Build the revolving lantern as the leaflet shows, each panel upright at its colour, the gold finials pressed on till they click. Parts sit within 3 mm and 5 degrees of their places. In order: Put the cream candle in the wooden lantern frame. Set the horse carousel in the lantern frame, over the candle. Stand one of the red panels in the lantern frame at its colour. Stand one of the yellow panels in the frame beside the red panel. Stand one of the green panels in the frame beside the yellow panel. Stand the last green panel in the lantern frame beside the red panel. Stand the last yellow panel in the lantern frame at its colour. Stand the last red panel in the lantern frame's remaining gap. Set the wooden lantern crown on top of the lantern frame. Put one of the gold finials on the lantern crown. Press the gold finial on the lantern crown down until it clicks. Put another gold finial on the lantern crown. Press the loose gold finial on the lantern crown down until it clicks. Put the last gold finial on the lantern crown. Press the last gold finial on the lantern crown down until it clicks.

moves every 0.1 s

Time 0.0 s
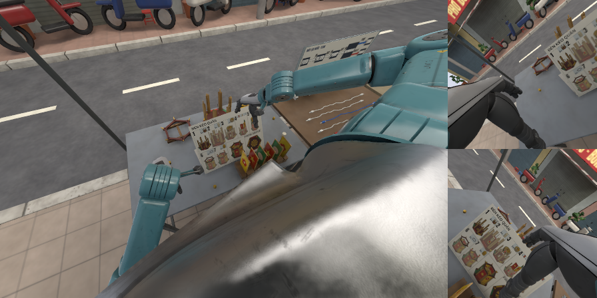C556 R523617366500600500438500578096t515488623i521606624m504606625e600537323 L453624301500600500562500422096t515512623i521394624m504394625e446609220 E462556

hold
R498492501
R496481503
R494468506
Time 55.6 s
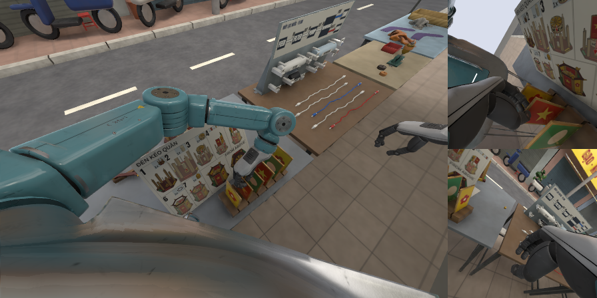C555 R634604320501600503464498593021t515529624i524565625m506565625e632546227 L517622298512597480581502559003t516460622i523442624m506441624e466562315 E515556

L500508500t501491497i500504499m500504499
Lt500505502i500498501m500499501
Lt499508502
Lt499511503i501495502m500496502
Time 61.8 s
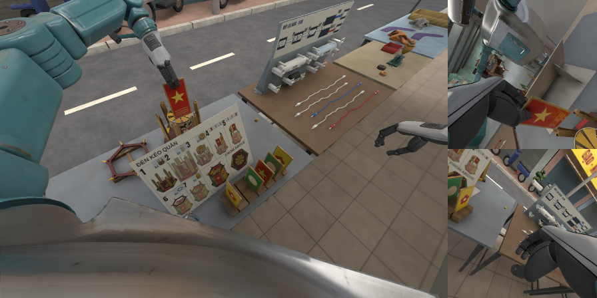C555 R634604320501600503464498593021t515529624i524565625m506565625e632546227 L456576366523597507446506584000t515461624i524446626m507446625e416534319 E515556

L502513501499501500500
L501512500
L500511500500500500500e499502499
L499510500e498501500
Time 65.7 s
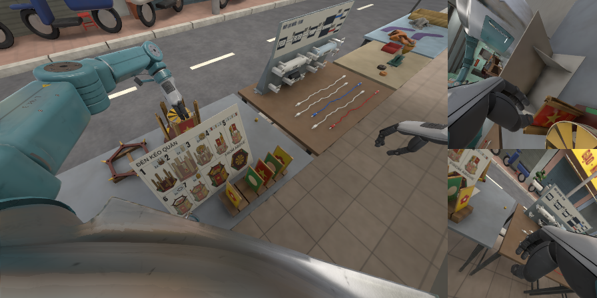C555 R634604320501600503464498593021t515529624i524565625m506565625e632545227 L456610366523597507447507585019t515469624i524436626m507436625e421550320 E515556

hold
hold
hold
L500500501500496501500t500503500i500498500m499498500
L499500503500491501500
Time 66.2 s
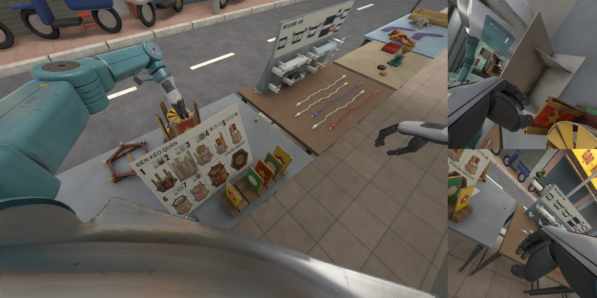C555 R634604320501600503464498593021t515529624i524565625m506565625e632545227 L456609366522597507445506583020t515470624i524436626m507435625e420549319 E515556

L497501505499486501500
L496501505498483502500
L496501505498482502500
L496501506499482502500e484496494
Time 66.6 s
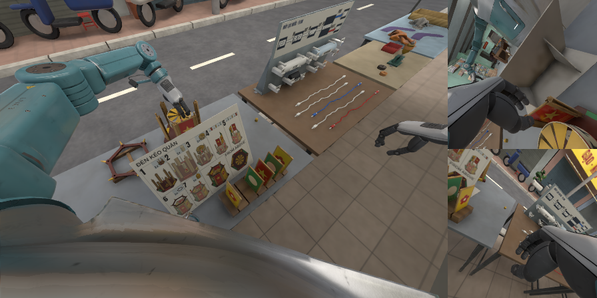C555 R634604320501600503464498593021t515529624i524565625m506565625e632545227 L455610368517598510427506568024t515473624i524434626m506434625e414549317 E515556

L496501506499482502500e484495494
L497501506499482501500e485497494
L497501506499482501500
L496500506498482501500
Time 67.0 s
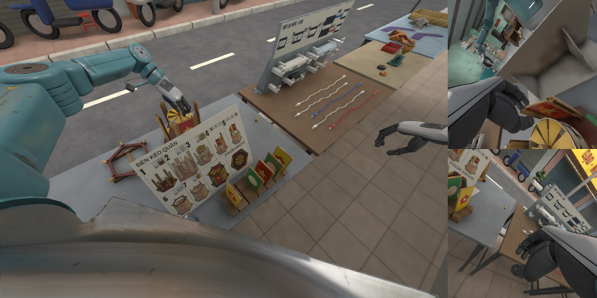C555 R634604320501600503464498593021t515529624i524565625m506565625e632546227 L453610371512599512411505546024t515473624i524434626m506434625e408548315 E515556

L496501506498482501500
L497501506498482501500
L497501506498482502500
L496501506498482501500
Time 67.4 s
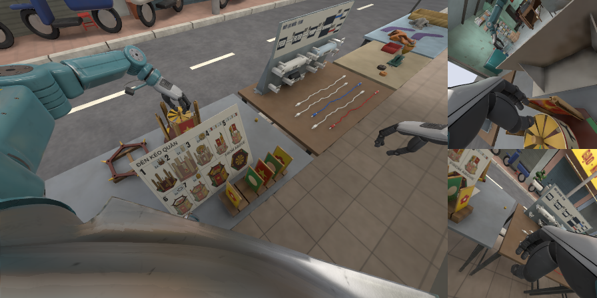C555 R634604320501600503464498593021t515529624i524565625m506565625e632546227 L451611374507599511402504520024t515473624i524434626m506434625e403548312 E515556

L496501506498482501500
L496501506498482501500e492494497
L497501507498482500500
L496501507498482500500
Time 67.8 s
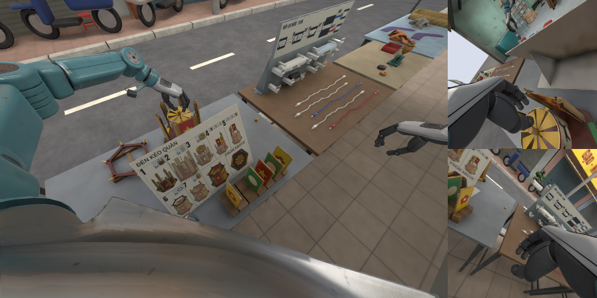C555 R634604320501600503464498593021t515529624i524565625m506565625e632546227 L450611376503600509400503493024t515473624i524434626m506434625e399546310 E515556

L496501506498482500500
L497500506498482500500
L496501506498482500500
L496501507498482500500
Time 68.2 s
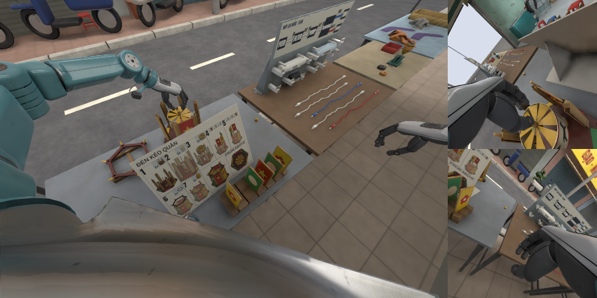C555 R634604320501600503464498593021t515529624i524565625m506565625e632546227 L448612379501600506406503466024t515473624i524434626m506434625e397544308 E515556

L496501507497482500500
L496501506497482499500
L496501506498483499500e499490500
L496501506498483500500e500491501
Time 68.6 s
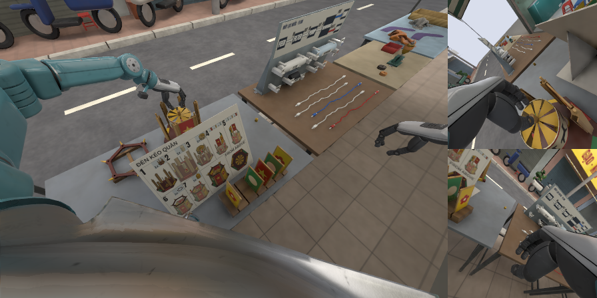C555 R634604320501600503464498593021t515529624i524565625m506565625e632546227 L446612382500600502418502443024t515473624i524434626m506434625e396542308 E515556

L497500505498486500500e500493500
L498501504499490500500
L499500502500495500500
hold
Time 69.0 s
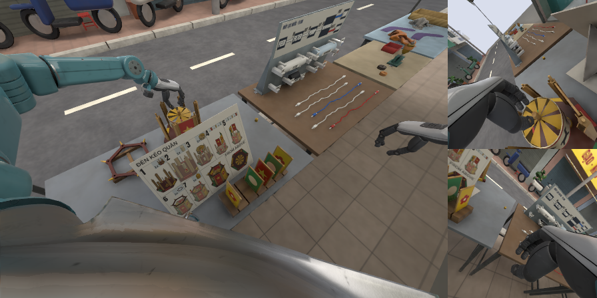C555 R634604320501600503464498593021t515529624i524565625m506565625e632545227 L445612383500600501428501431024t515473624i524434626m506434625e396539308 E515556

hold
hold
hold
L500508499499500500500t500498500i499502500m500501500
L500515498t501494499i499504499m500503499
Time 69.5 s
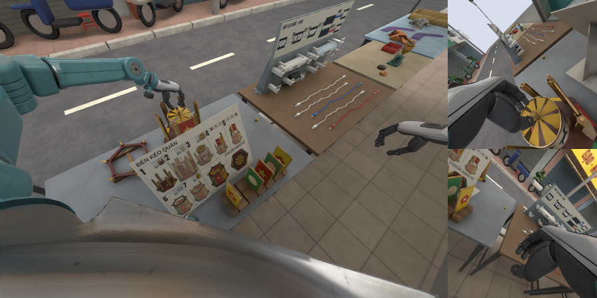C555 R634604320501600503464498593021t515529624i524565625m506565625e632545227 L445614383500600500428500430023t515472624i524435626m506434625e396540308 E515556

L500517498499500500500t500498500i500502500m500501500
L501516499t500495499i500503499m500503499
L501515500t500501500i501500500m501500500
L500513500i500499500
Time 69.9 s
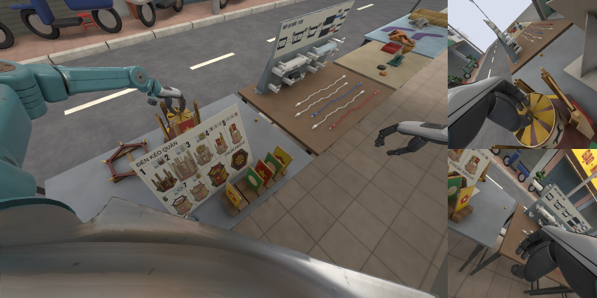C555 R634604320501600503464498593021t515529624i524565625m506565625e632546227 L445621383500600499428500430017t515469624i524437625m506436625e397544309 E515556

L500508500t500502501
L500503500
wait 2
Lt500497500i500502500m500502500
Lt500494500i500505500m500504500
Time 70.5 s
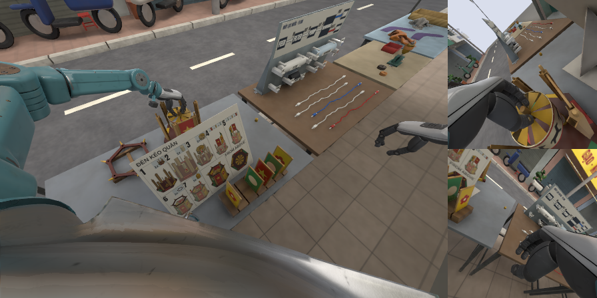C555 R634604320501600503464498593021t515529624i524565625m506565625e632546227 L445623382500600499428500430019t515470625i524436625m507436625e398545309 E515556

hold
Lt500495500i500505500m499504500
Lt500495500i500505500m499505500
Lt500499500i500505500m499500500
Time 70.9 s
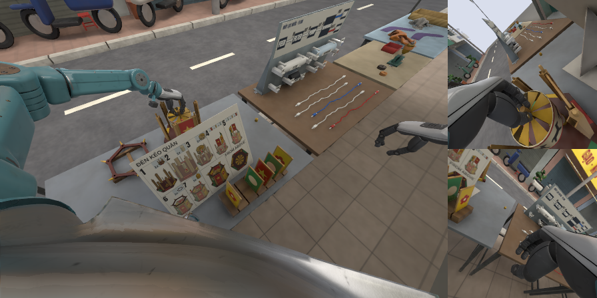C555 R634604320501600503464498593021t515529624i524565625m506565625e632546227 L445623382500600499428500430008t515464625i524442625m506440625e398545309 E515556

Li500505500m500499500
Lt500497499i500501500m500501500
Lt500492498i499502499m500504499
Lt500493498
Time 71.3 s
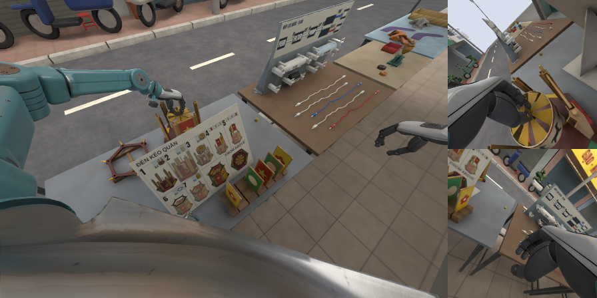C555 R634604320501600503464498593021t515529624i524565625m506565625e632546227 L445622382500600499428500430007t515464625i524444626m506440626e398545309 E515556

hold
hold
hold
hold
L499499500
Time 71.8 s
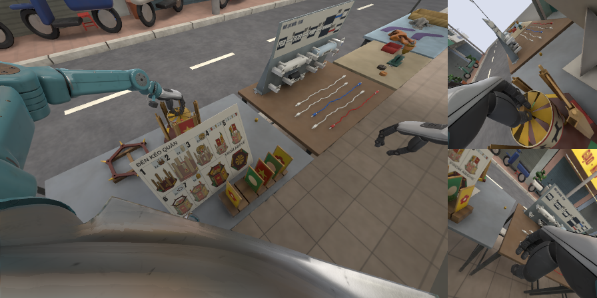C555 R634604320501600503464498593021t515529624i524565625m506565625e632546227 L445623382500600499428500430006t515463625i524444626m506440626e398545309 E515556

L499498500501500499500i499503499
L499498499502500498500
L499500499502500497500t500494498m500504498
hold
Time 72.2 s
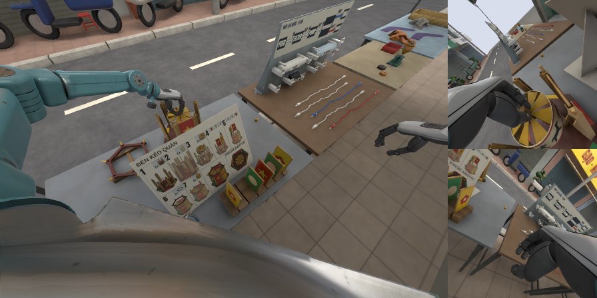C555 R634604320501600503464498593021t515529624i524565625m506565625e632546227 L445622382503600502428503430006t515463624i523444625m506441625e396545308 E515556

L500500500i500503499
Lt500493498
hold
hold
hold
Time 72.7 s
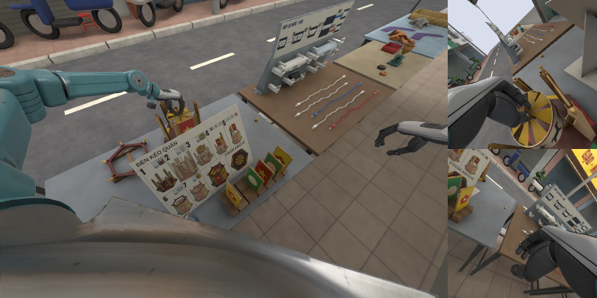C555 R634604320501600503464498593021t515529624i524565625m506565625e632546227 L445622382503600502428503430006t515463624i524445625m506441625e396546308 E515556

hold
L501501500
hold
L500501500
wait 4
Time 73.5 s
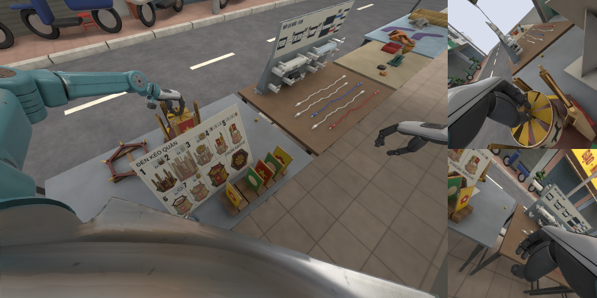C555 R634604320501600503464498593021t515529624i524565625m506565625e632546227 L445623382503600502428503430006t515463624i524445625m506441625e396546308 E515556

Lt500496499i500501499m500502499
Lt499500500i500501500m500501500
Lt500501500i500499500m500499500
Lt500502500i500498500m500498500
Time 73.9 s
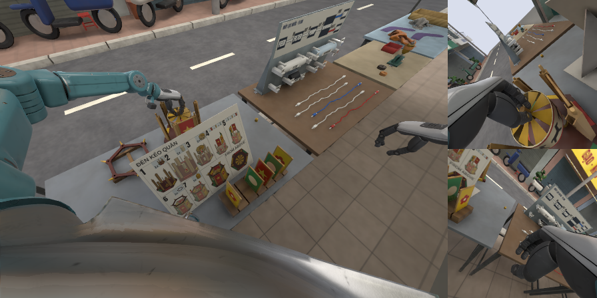C555 R634604320501600503464498593021t515529624i524565625m506565625e632546227 L445622382503600502428503430008t515465625i524444625m506440626e396546308 E515556

Lt500502500i500497500m500497500
Lt500503500i500496500m500497500
Lt500506500i500492500m500494500
Lm500497500
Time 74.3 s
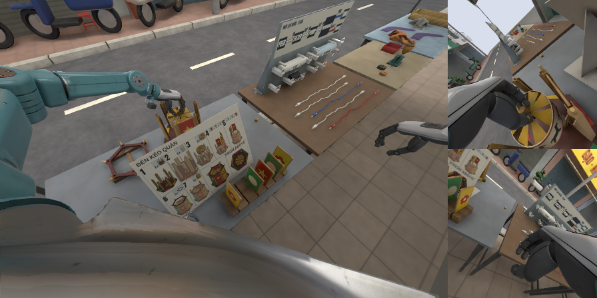C555 R634604320501600503464498593021t515529624i524565625m506565625e632546227 L445622382503600502428503430017t515469625i524438625m506435625e396546308 E515556

hold
hold
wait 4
L500497500
L500490500
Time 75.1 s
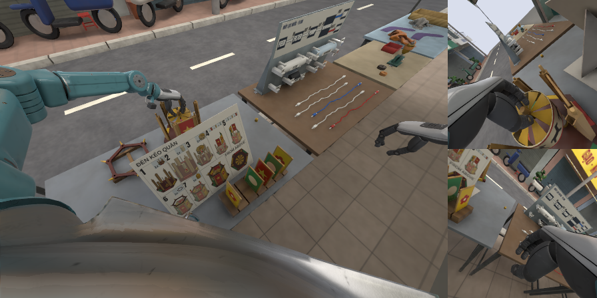C555 R634604320501600503464498593021t515529624i524565625m506565625e632545227 L445622382503600502428503430022t515471625i524435625m506434626e396546308 E515556

L500484500
L500481500e497487499
L500481500
L500482500
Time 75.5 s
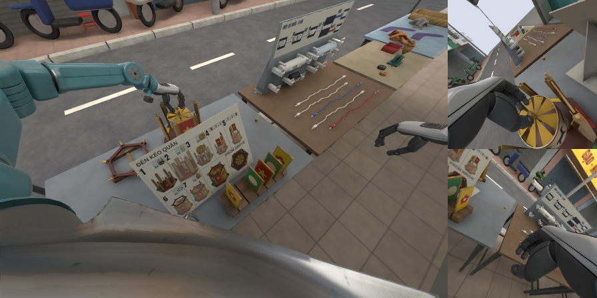C555 R634604320501600503464498593021t515529624i524565625m506565625e632546227 L445615382503600502428504430022t515471625i524435625m506434626e395541307 E515556

L500488500
L500495500
hold
hold
hold
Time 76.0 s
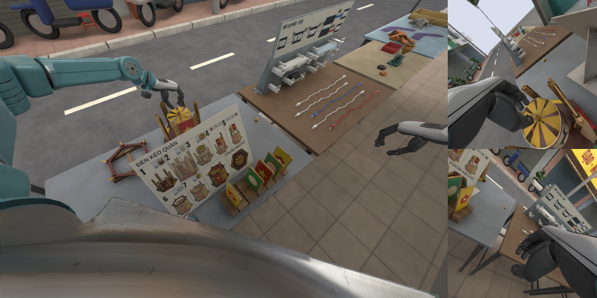C555 R634604320501600503464498593021t515529624i524565625m506565625e632545227 L445611382503600502428503430022t515471625i524435625m506434626e394540307 E515556

hold
L510494495501500501500t500499500i499501500m500502500
L522489489
L533484483501501501500i500501500
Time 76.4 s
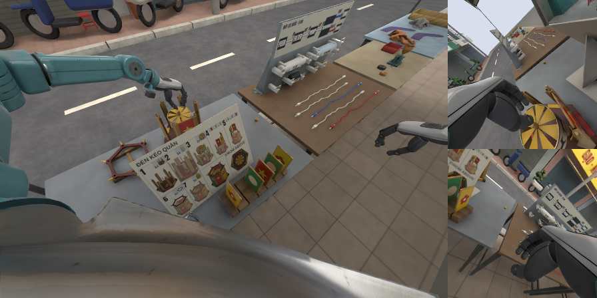C555 R634604320501600503464498593021t515529624i524565625m506565625e632545227 L450609380502600503428504430020t515471625i524435625m506436626e394537307 E515556

L539480480501502502500
L543478479502502502500e510476506
L544478478502501502500
L543478478501501502500
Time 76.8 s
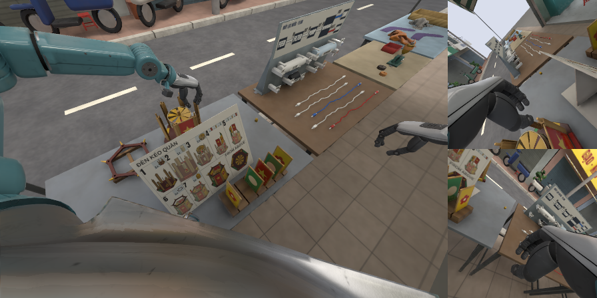C555 R634604320501600503464498593021t515529624i524565625m506565625e632546228 L469599370499600506426503432019t515470625i524436625m506436625e398528309 E515556

L543479478501501502500
L543479478501501501500
L543479478501501501500e525483510
L544482477501502502500
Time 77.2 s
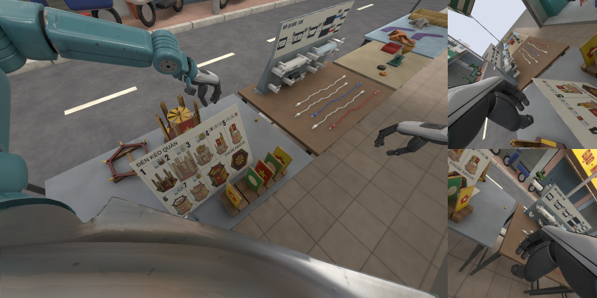C555 R634604320501600503464498593021t515529624i524565625m506565625e632545227 L488590361496600508425502434019t515470625i524436625m506436625e406522313 E515556

L546487477502502502500
L547494477502501502500
L547501477502501502500e540495512
L546509477502502502500e542499511
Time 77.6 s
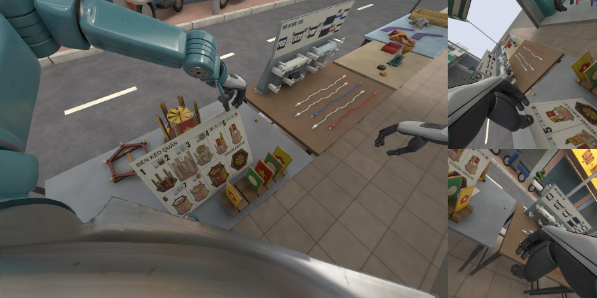C555 R634604320502600503464498593021t515529624i524565625m506565625e632546227 L508588351493599511423502436019t515470625i524436625m506436625e422518318 E515556

L545515477502502502500e545505510
L543521478e545509508
L542523479501501501500
L542524479502502502500
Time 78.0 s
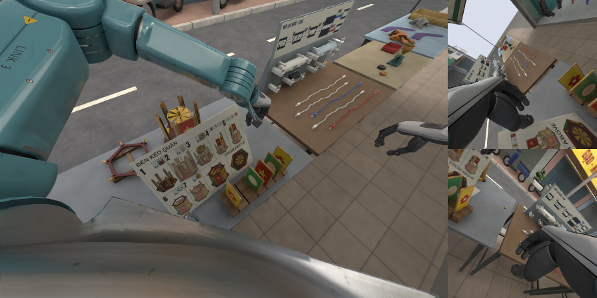C555 R634604320501600503464498593021t515529624i524565625m506565625e632545227 L527597342490599513422501437019t515470625i524436625m506436625e441521321 E515556

L542523478502502502500
L542524478502502502500e546518496
L541524479502502501500e547517492
L541524479502501501500e545521489
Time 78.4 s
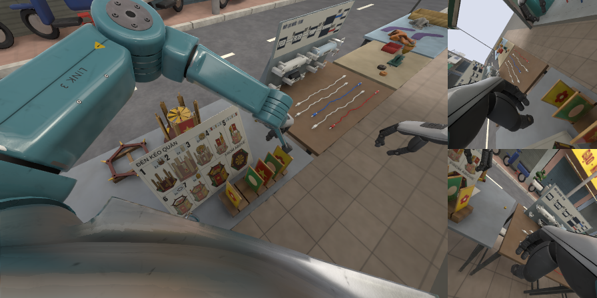C555 R634604320502600503464498593021t515529624i524565625m506565625e632545227 L545607333488598516420500439019t515470625i524436625m506436625e462529320 E515556

L540522480502501501500e539530488
L533518484502501501500e529533489
L522513489501501501500e519528491
L511507494e509516495
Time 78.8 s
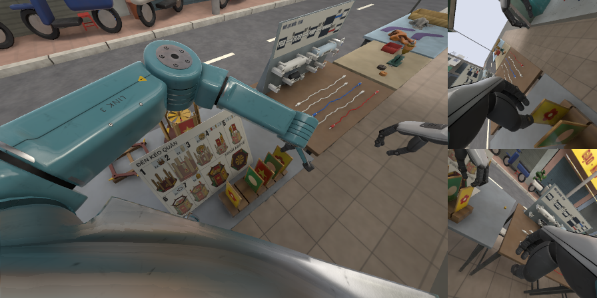C555 R634604320501600503464498593021t515529624i524565625m506565625e632546227 L557615326486597518420499440019t515470625i524436625m506436625e475541315 E515556

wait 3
L500500500
hold
hold
L500506500500501500500t500498500m500501500
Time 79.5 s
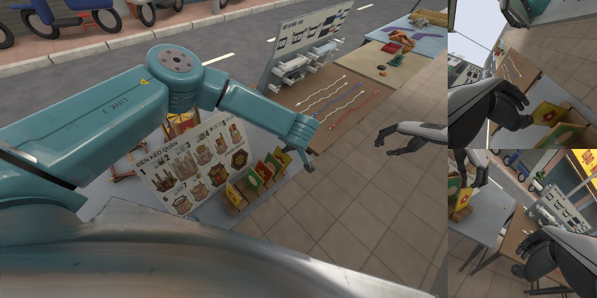C555 R634604320501600503464498593021t515529624i524565625m506565625e632546227 L557615326486597518420500440019t515470625i524436625m506436625e476542315 E515556

L501512501500502501500t501494499i499502500m500503499e499514499
L501515501t500498500i500502500m500502500e498521499
L500515500t500497500i500501500e498523498
L500514500t500495498i500503499m500503499e498519498
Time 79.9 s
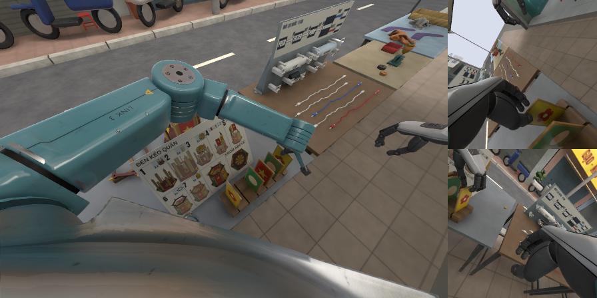C555 R634604320501600503464498593021t515529624i524565625m506565625e632545227 L558620326486597518419499442014t515467624i524437625m506438625e475550314 E515556

L500512500t500501500i500501500m500501500e498513498
L500508500e499509498
hold
Lm500499500
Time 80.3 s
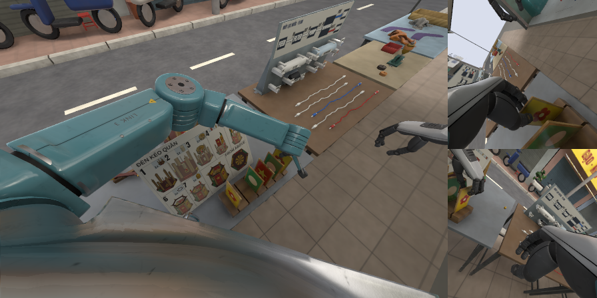C555 R634604320501600503464498593021t515529624i524565625m506565625e632546227 L558624327486597518419499442013t515467624i524438625m506439625e475554313 E515556

hold
Lt500498500i500502500m500503500
Lt500495500i500505500m500505500
hold
Lt500495500i500505500m500505500
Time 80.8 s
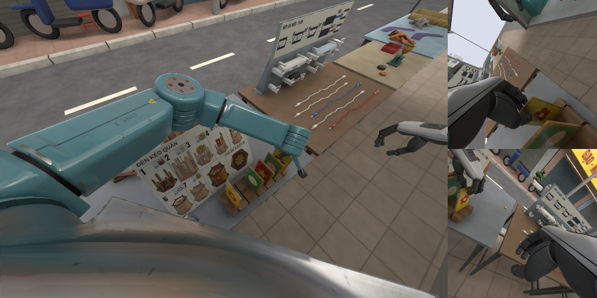C555 R634604320501600503464498593021t515529624i524565625m506565625e632546227 L558624327486597518419499442007t515464624i524442625m506443625e475554313 E515556

Lt500496500i500505500m500505500
Lt500496500i500505500m500505500
Lt500501500i500505500m500500499
Lt500496498i499501499m500501499
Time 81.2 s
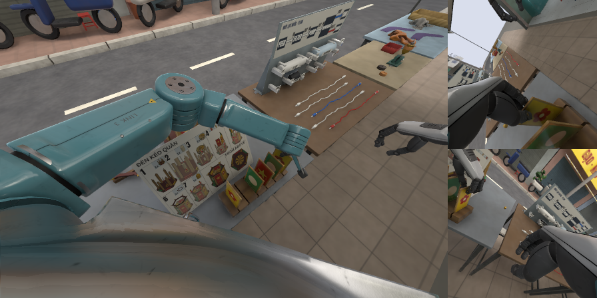C555 R634604320501600503464498593021t515529624i524565625m506565625e632546227 L558624327486597518419499442001t515462625i524446626m506446626e475554313 E515556

Lt501493497m500502498
Li499500499
Lt501493498i500502499m500503499
Li500503499m500504499
hold
L500500499i499503499
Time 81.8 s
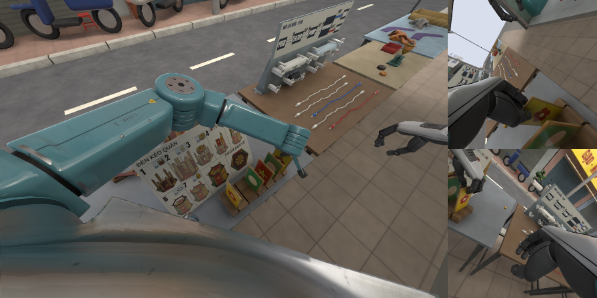C555 R634604320501600503464498593021t515529624i524565625m506565625e632546227 L558624327486597518419499442000t515461624i524446625m507446625e475554313 E515556

L498498499
L497494498500499499500e493502503
L498486499e493504503
L499481499e493504502
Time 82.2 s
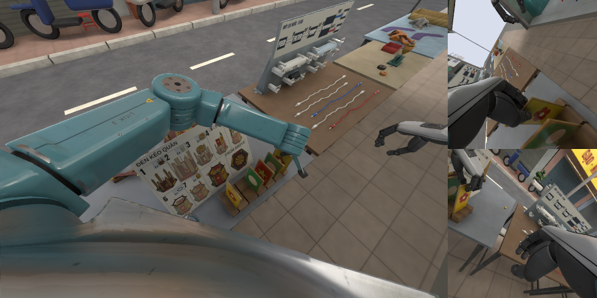C555 R634604320501600503464498593021t515529624i524565625m506565625e632545227 L557621326487597518419500441000t515462624i524446625m507446625e473555314 E515556

L500477500e495502502
L500476500e496503501
L500477500e497502501
L500479500
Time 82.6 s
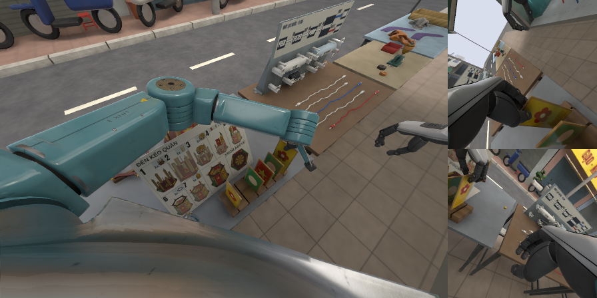C555 R634604320501600503464498593021t515529624i524565625m506565625e632545227 L557611326487597518419500441000t515462624i524446625m507447625e471556315 E515556

L500487500
hold
hold
hold
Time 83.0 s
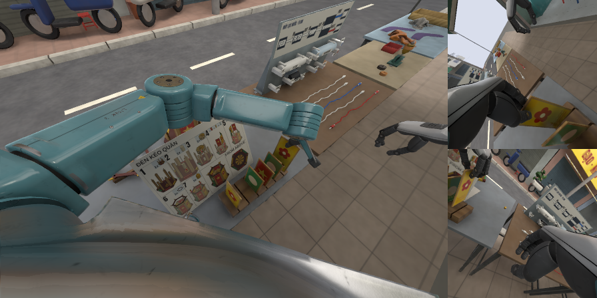C555 R634604320501600503464498593021t515529624i524565625m506565625e632545227 L557607326487597518419500441000t515462624i524446625m507447625e471554315 E515556

L495491507501501500500
L488479515501503499500
L482469523500505499500
L479463527500507500500
